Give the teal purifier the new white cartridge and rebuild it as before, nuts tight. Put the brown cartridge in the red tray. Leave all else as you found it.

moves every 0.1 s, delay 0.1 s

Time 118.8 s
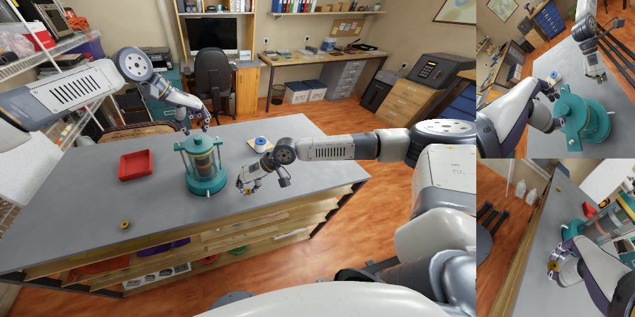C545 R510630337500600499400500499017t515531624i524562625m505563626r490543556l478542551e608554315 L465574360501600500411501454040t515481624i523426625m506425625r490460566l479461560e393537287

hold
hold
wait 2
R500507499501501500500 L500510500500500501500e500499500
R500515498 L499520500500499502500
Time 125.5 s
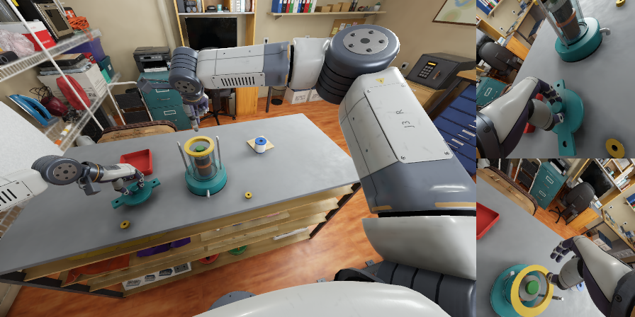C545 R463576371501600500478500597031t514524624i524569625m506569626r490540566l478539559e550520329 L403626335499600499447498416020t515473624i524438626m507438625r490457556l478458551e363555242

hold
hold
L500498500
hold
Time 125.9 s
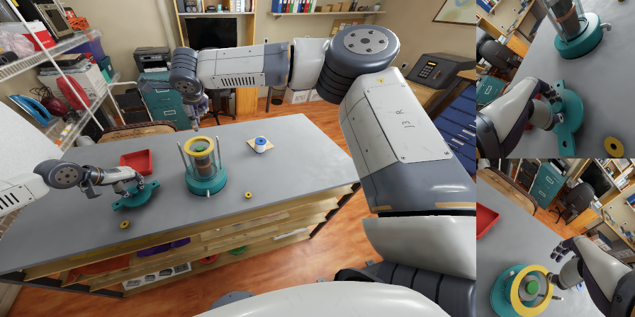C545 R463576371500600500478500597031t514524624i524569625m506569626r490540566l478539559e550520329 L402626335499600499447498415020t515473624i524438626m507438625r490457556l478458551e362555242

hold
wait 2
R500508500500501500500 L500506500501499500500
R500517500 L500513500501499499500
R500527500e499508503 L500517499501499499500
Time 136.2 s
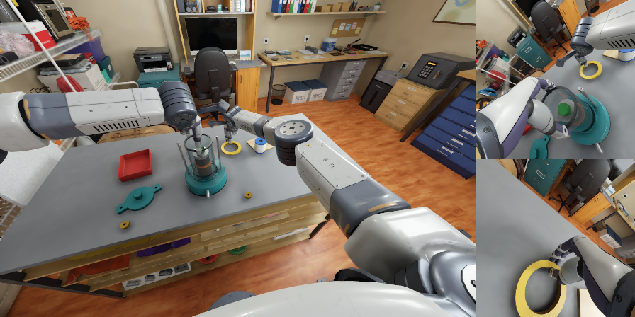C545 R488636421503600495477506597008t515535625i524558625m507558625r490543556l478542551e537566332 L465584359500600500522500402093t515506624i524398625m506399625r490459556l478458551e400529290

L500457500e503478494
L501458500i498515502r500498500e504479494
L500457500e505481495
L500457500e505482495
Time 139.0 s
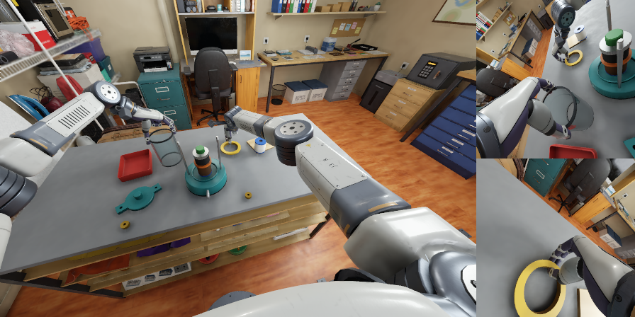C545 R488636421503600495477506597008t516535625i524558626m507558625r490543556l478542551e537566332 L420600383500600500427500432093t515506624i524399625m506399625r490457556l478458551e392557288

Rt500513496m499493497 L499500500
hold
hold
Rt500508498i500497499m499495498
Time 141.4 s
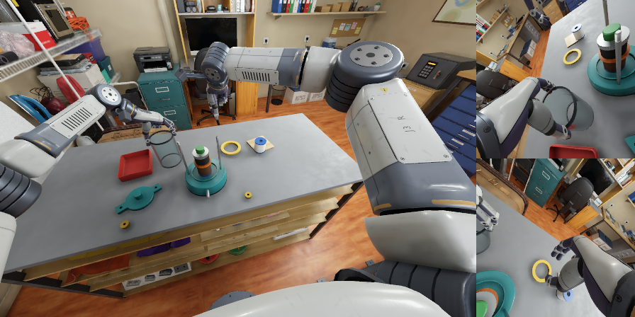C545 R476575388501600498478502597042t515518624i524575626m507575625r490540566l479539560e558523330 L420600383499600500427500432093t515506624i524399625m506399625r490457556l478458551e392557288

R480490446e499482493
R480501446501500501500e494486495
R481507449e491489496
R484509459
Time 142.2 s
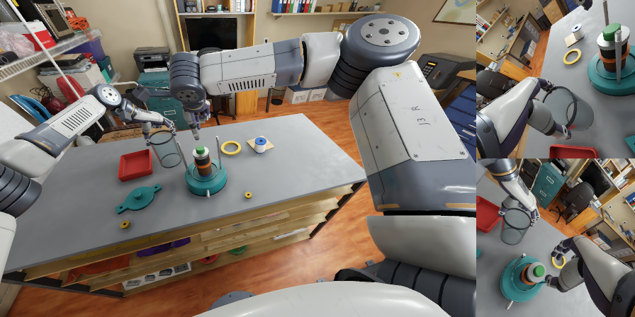C545 R465576360500600500478500598042t515518624i524575626m507575625r490540566l479539560e554517328 L420600383499600500427500432093t515506624i524399625m506399625r490457556l478458551e392557288

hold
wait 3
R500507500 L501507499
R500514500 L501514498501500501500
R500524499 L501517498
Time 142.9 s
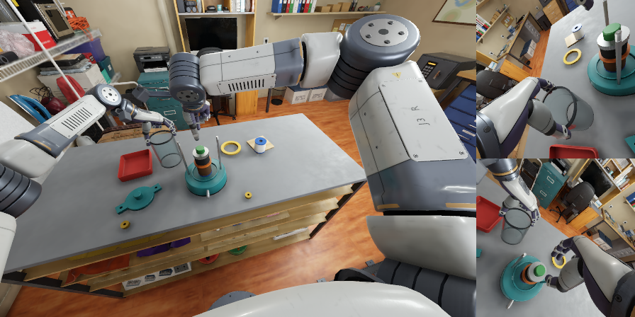C545 R465577360500600500478500597042t515518624i524575626m507575625r490540566l479539560e554518328 L420601383499600500427500432093t515506624i524399625m506399625r490457556l478458551e392558288

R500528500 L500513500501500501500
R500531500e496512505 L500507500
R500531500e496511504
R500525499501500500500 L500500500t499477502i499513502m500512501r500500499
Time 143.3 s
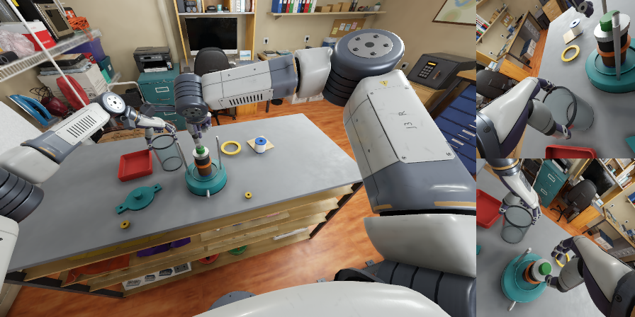C545 R465588360500600500478500597042t515518624i524575626m507575625r490540566l479539560e553523330 L420606382498600502427500432081t516499625i523406626m506401625r490457556l478458551e391560287

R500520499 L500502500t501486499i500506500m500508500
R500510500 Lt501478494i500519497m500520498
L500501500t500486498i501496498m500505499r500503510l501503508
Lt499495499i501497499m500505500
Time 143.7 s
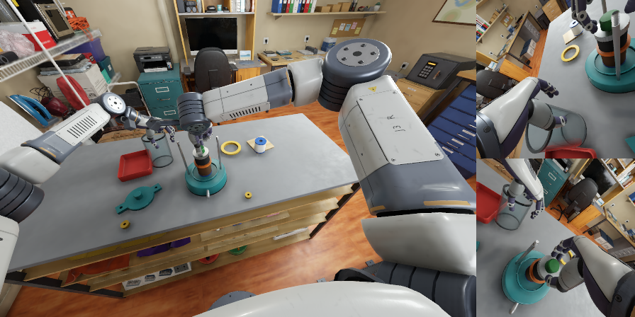C545 R465594359500600501478500597042t515518624i524575626m507575625r490540566l479539560e552525331 L420606382498600501427500432035t516472624i523423626m506420625r490457556l478458551e392560287

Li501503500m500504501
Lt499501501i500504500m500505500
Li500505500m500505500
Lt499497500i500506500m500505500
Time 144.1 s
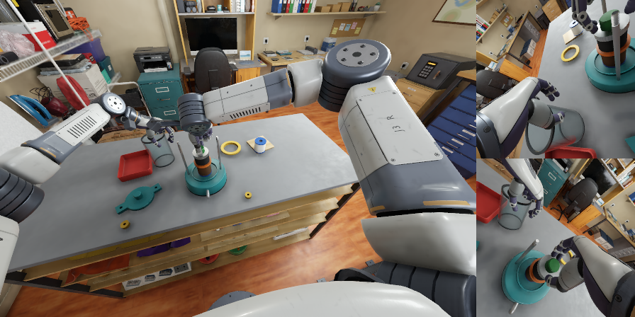C545 R465594359500600500478500597042t515518624i524575626m507575625r490540566l479539560e552525331 L420606382498600501427500432033t516471624i524422626m506424625r490460566l479461559e391560287

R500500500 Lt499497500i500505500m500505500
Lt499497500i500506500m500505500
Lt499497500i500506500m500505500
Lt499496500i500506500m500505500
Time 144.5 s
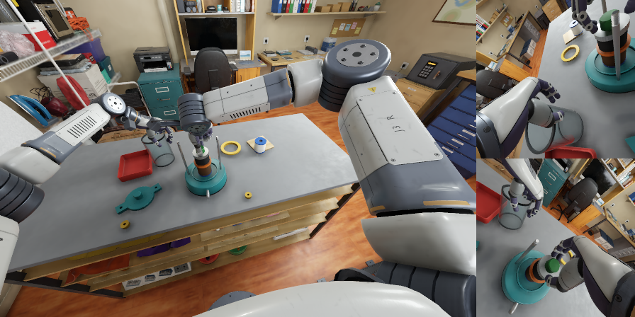C545 R465594360500600501478500598042t515518624i524575626m507575625r490540566l479539560e552525331 L420606382498600501427500432024t516468625i524427626m506430625r490460566l479461559e391560287

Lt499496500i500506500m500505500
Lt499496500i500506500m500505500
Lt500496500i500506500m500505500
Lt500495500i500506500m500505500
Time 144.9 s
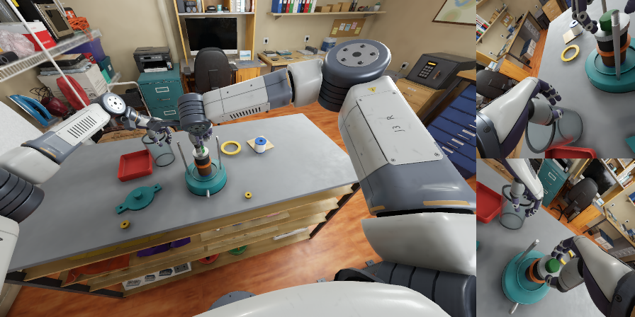C545 R465594359500600500478500597042t515518624i524575626m507575625r490540566l479539560e552525331 L420606382498600501427500432013t515463625i524435626m506436625r490460566l479461559e391560287

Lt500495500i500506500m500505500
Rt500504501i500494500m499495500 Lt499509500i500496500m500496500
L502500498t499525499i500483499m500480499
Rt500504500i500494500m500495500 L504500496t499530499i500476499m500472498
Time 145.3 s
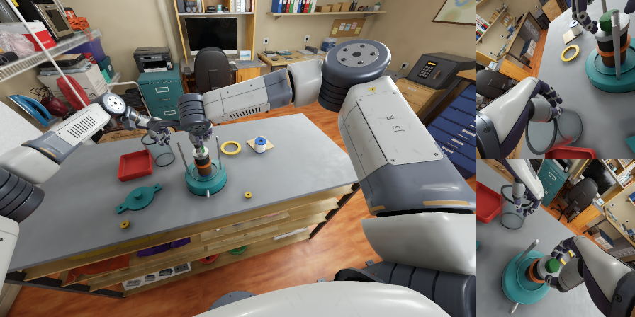C545 R465594359500600500478500597038t515520624i524572626m506573625r490540566l479539560e552525331 L420606382498600501427500432011t516463625i524438626m506438626r490460566l479461559e391560287

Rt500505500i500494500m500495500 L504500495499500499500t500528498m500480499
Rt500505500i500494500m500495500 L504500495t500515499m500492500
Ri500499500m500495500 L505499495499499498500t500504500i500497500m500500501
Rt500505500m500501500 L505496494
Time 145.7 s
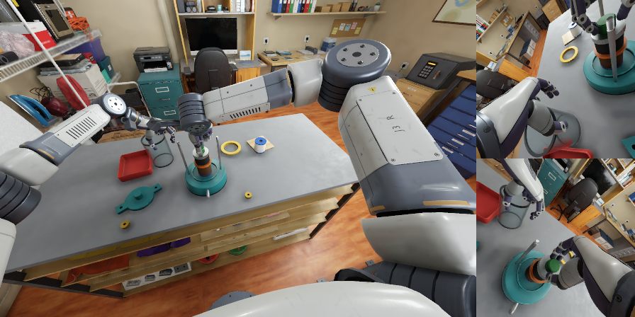C545 R465594360500600501478500598028t515525625i524567626m506568626r490540566l479539560e552525331 L422606381499600501427500432063t515493624i524416625m506414625r490460566l479461559e390560286

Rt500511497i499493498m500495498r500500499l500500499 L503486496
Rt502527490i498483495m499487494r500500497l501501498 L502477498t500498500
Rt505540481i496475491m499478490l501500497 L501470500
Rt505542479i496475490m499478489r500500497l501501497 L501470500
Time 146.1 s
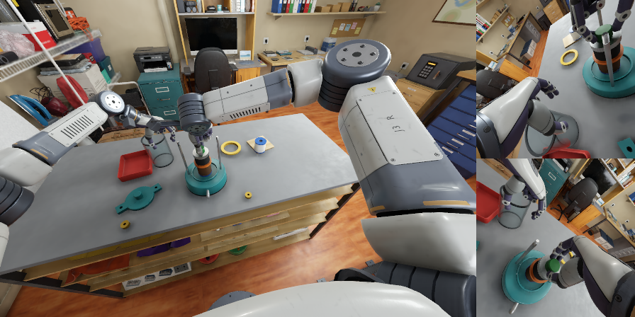C545 R465594359500600500478500598024t515528624i524566626m506566625r490540564l479539558e552525331 L423600379500600501427500431061t515491624i524415625m506415625r490460566l479461559e389557285

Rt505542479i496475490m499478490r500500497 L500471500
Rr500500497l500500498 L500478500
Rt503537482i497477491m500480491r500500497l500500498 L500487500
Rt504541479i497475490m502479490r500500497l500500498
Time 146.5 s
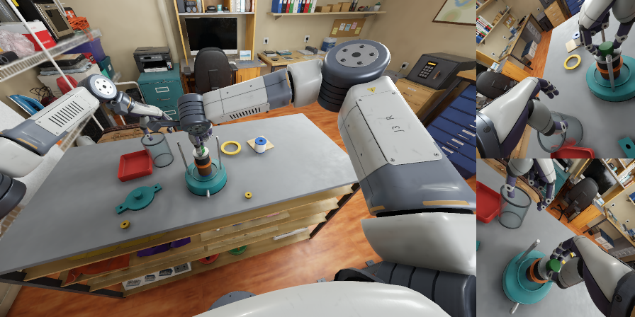C545 R465594359500600500478500597022t516529624i523565625m503565625r490540561l479540555e552525331 L423591379500600500427500431061t515491624i524415625m506415625r490460566l479461559e389554286

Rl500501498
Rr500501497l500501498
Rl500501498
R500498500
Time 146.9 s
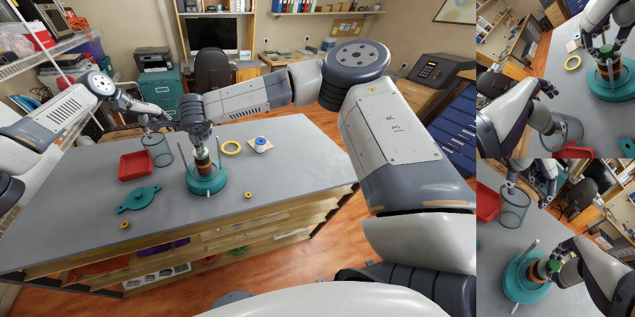C545 R465594359500600500478500598022t516529624i525565625m506565625r491541558l479541553e552525331 L423590379500600500427500431061t515491624i524415625m506415625r490460566l479461559e389553286

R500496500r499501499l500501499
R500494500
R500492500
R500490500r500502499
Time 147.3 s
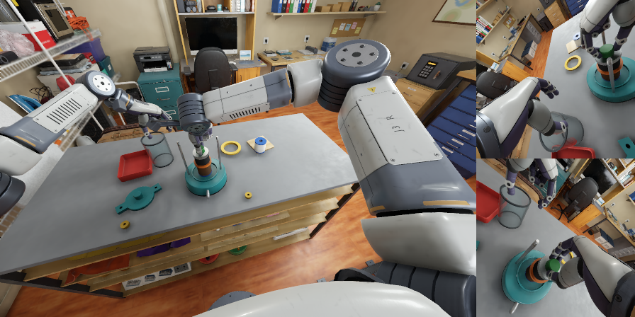C545 R465594359501600500478500598022t516528624i525565625m506565625r490541557l478542551e552525331 L423590379500600500427500431061t515491624i524415625m506415625r490460566l479461559e389553285

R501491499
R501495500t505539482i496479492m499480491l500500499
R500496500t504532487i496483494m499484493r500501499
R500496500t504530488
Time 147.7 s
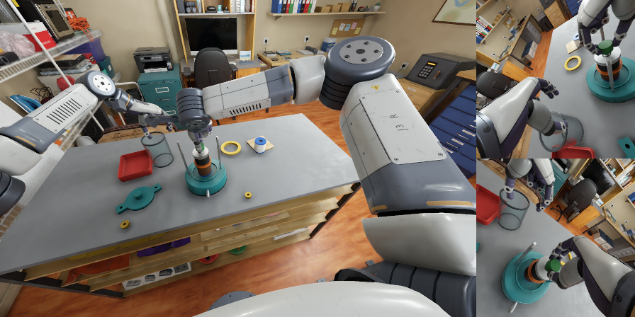C545 R465591360500600501478499597022t514528624i525564625m506566625r490543556l478542551e553524331 L423590379500600500427500431061t515491624i524415625m506415625r490460566l479461559e389553286

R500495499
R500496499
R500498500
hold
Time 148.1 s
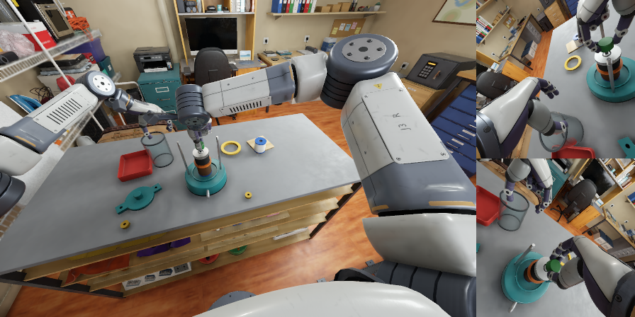C545 R465589359500600501478499598022t514528624i524564625m505565625r490544555l478542550e553523330 L423590379500600500427500431061t515491624i524415625m506415625r490460566l479461559e389553286

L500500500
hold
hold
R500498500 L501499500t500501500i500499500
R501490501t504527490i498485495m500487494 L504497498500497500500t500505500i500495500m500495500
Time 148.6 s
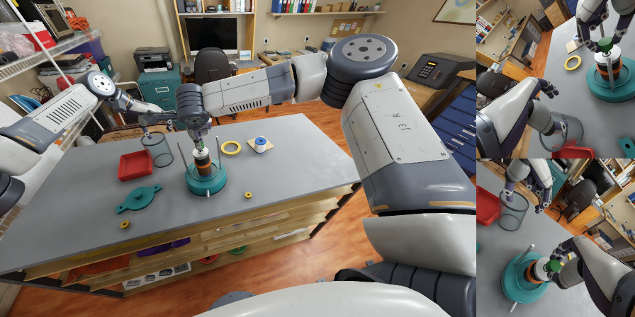C545 R465589360500600501478500597022t514528624i524564625m505565625r490544555l478542550e553523330 L423590379500600500427500431061t515491624i524415625m506415625r490460566l479461559e389553286

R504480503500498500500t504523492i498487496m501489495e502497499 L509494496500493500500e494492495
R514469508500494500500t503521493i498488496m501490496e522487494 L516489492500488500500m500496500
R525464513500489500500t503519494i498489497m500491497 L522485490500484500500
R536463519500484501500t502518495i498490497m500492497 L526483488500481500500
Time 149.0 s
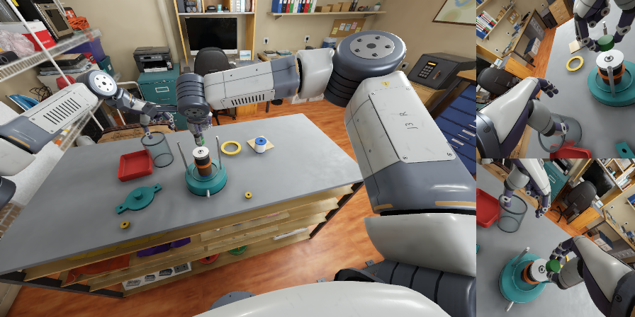C545 R468581361500600500473500596023t515527624i524564625m507565625r490544555l478542550e560519328 L427587377500600500435500424070t515495624i524411625m506411625r490460566l479461559e387550283

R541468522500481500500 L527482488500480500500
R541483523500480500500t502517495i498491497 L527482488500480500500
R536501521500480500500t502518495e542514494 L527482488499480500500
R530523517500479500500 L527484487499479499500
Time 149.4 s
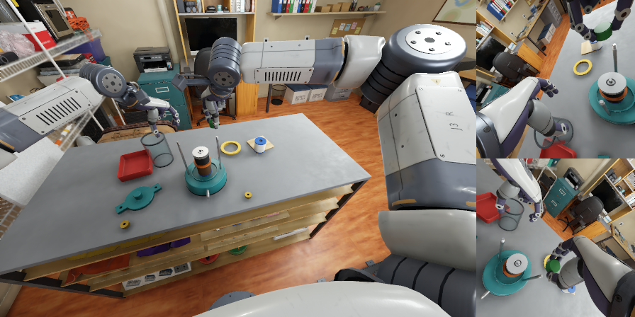C545 R483571369500600501451500587024t515527624i524564625m507565625r490544555l478542550e578522326 L437580373500600501457500410070t515495624i524411625m506411625r490460566l479461559e385543281

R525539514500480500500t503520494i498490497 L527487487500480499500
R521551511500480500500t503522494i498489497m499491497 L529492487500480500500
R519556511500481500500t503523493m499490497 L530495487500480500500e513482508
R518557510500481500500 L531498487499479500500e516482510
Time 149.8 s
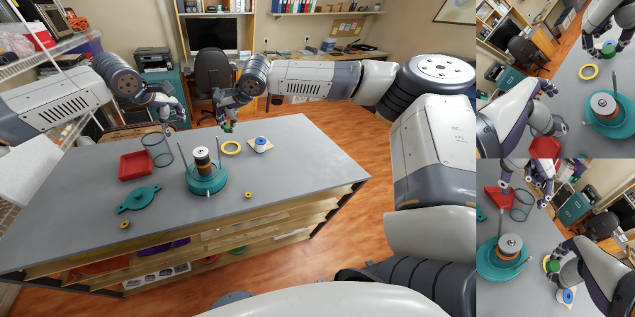C545 R492586375500600500430500571023t515527624i524564625m506566625r490544555l478542550e587534326 L448576368500600500482500402070t515495624i524411625m506411625r490460566l479461559e388537283

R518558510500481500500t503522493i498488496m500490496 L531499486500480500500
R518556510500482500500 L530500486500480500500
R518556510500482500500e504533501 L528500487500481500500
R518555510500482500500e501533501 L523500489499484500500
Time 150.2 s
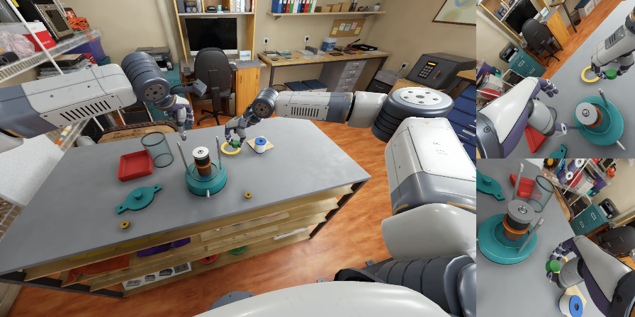C545 R499608378500600500415500552023t515527624i524564625m506565625r490544555l478542550e591548327 L459576362500600501508501400070t515495624i524411625m506411625r490460566l479461559e396532288

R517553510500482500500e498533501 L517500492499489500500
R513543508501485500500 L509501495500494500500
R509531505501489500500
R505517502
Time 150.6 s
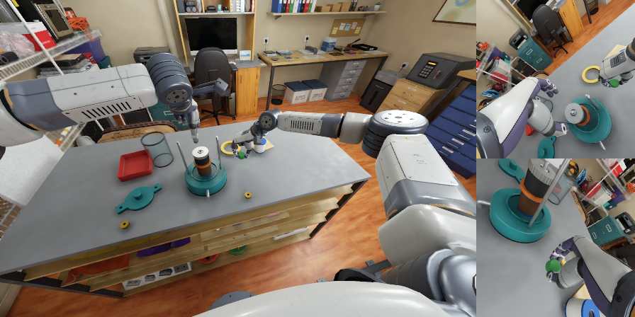C545 R505626382500600500405500532023t515527624i524564625m506565625r490544555l478542550e590559326 L465576359500600500522500402070t515495624i524411625m506411625r490460566l479461559e400530290

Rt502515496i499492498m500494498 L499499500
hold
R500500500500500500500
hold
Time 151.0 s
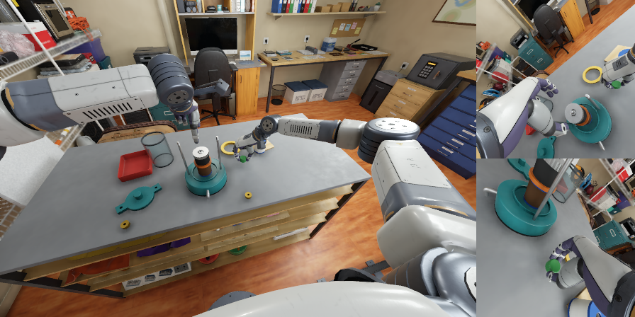C545 R506629382500600500404500529024t516527624i524565626m506566625r490544555l478542550e590560326 L465576360500600500522500402070t515495624i524411625m506411625r490460566l479461559e400530290

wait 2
R500507500 L500509500499500499500
R500515501 L501519500
R500519501 L501530500
R499515501 L500534501e499514503
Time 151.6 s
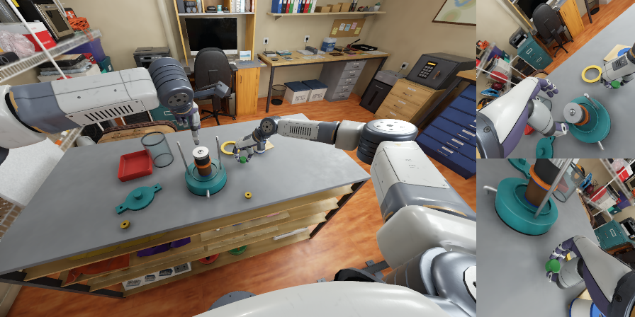C545 R506633382500600500404500530024t516527624i524565626m506566625r490544555l478542550e589563327 L465580360501600500522499402070t515495624i524411625m506411625r490460566l479461559e399533291

R500508500 L500537500e499516503
L500535500e500515503
L500531499
L500523500
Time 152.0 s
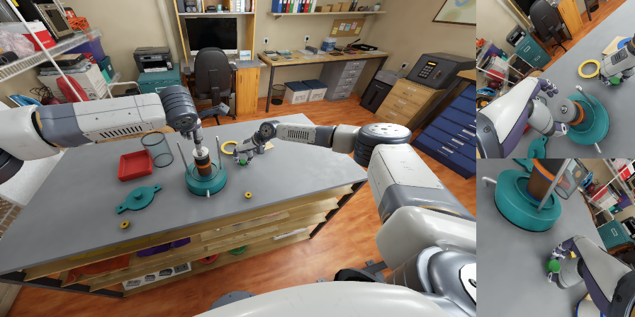C545 R506636382500600500404500529024t516527624i524565626m506566625r490544555l478542550e589564327 L465593360501600499522499402070t515495624i524411625m506411625r490460566l479461559e399539292

L500514500
hold
hold
hold
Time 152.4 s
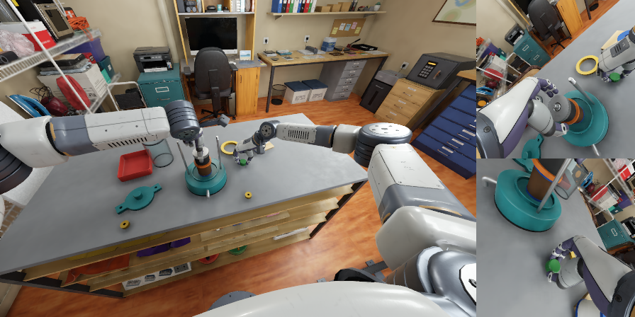C545 R506636382500600500404500529024t516527624i524565626m506566625r490544555l478542550e589563327 L465598360501600499522499402070t515496624i524411625m506411625r490460566l479461559e399541292

Rt500508498i499496499m500497499 Lt500493500i500506500m500505500
Rt500501500i500499500m500499500
Rt500498500i500502500m500502500 Li500506500m500505500
R499499500t500496500i500504500m500504500 Lt500495500i500506500m500505500
